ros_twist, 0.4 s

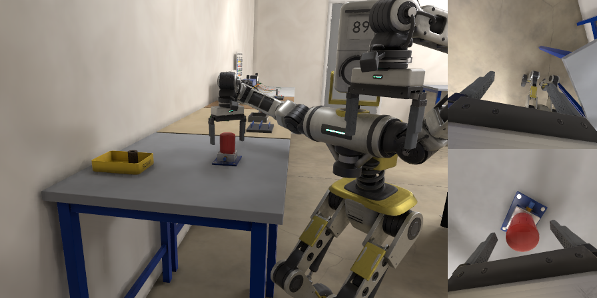R 318 -309 81, 0 0 -100, 100 -8 0, 110. L 401 323 229, 0 0 -100, 0 -100 0, 110. Base. Camera 970 675 365, -52 -81 -26, -84 54 0

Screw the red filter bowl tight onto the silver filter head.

right_twist: {linear: {x: 0.025, y: 0.067, z: 0.180}, angular: {x: 0.00, y: 0.00, z: 0.21}}
right_gripper: {position: 0.110}
left_twist: {linear: {x: 0.000, y: 0.000, z: 0.000}, angular: {x: 0.00, y: 0.00, z: 0.00}}
left_gripper: {position: 0.110}
cmd_vel: {linear: {x: 0.000, y: 0.000}, angular: {z: 0.000}}
